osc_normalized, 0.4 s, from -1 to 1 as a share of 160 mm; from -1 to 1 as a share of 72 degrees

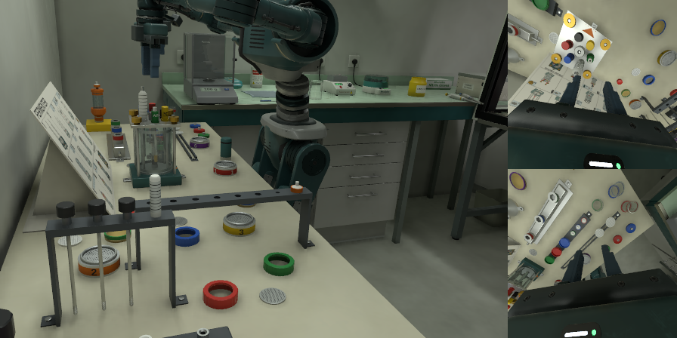R 359 -418 329, 0 0 -100, -53 -85 0, 34. L 450 146 317, 2 0 -100, -30 95 -1, 42. Base. Camera 569 1323 449, -32 -89 -32, -95 32 5

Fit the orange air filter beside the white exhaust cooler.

[0.000, 0.000, 0.000, 0.000, 0.000, 0.000, 0.38, -0.284, 0.487, -0.126, 0.021, -0.039, 0.071, 0.23, 0.000, 0.000, 0.000]
